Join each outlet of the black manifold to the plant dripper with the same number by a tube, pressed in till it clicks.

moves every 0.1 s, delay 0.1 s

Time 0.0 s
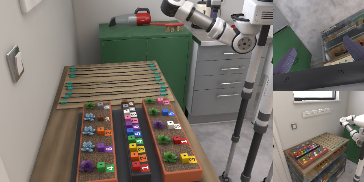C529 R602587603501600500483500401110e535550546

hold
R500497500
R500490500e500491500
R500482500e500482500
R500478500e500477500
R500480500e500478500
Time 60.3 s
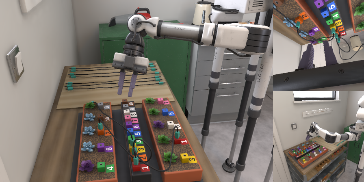C529 R480601431481586452598513486024e577557439

R474499540507483502500
R474500540507483502500
R473501540507483502500e457492518
R473502540507482502500e459491520
R473503540507482502500
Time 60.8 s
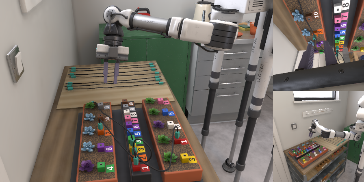C529 R468601450492591458598516515024e558555445

R474505540507483502500e463497522
R474508540507483502500e465495524
R474509539507483502500e467500524
R474513538507483502500
R475518537507483502500
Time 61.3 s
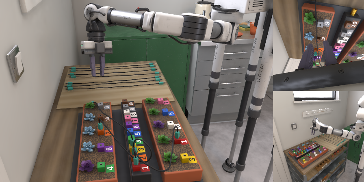C529 R453605473502595470585514550024e535555460

R476524535507483503500
R479528532507483503500
R482534527507483502500
R485538523507483502500
R489538517506486502500
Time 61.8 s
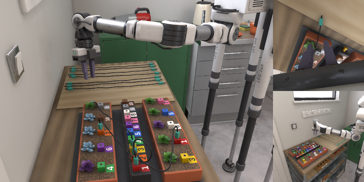C529 R442619490506598484564508576024e523566469

R494534511504490502500
R498525505503494501500
R500517501
R500508499
hold
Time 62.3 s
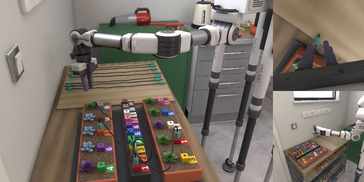C529 R440633494507599491553504584024e522572470

hold
hold
R500501499502502500500
R501504497504505500500
R502507495507509499500
R502509494510511499500
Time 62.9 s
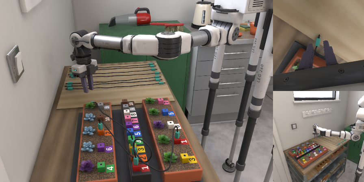C529 R440634494506600494558501582024e523574468

R502510493511512499500
R503511493511513499500
R503511494511513499500
R504513494510511499500
R504516496507508499500
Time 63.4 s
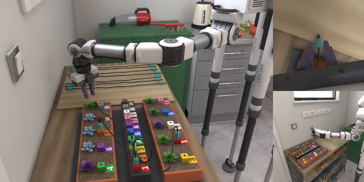C529 R441640490509599512574485565024e525581465

R504519498504505500500
R503516500502502500500
R502511500
R501505500
hold
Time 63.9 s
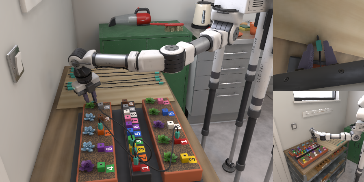C529 R443647489511598517578481560024e526585465

hold
R500500500500500500476
hold
hold
hold
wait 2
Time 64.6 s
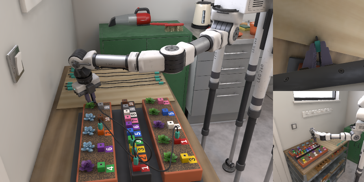C529 R443647489511598517578481560011e526585465

hold
hold
R501492499499502500500
R502482497497505501500
R505469493495508502500
R510459488493511502500
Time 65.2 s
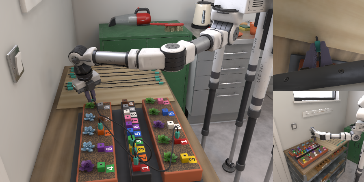C529 R444642489510599514581484556011e527583464

R515453482492514502500
R519453478491515502500
R523455474491515502500
R525458471491515502500
R528463468491515502500
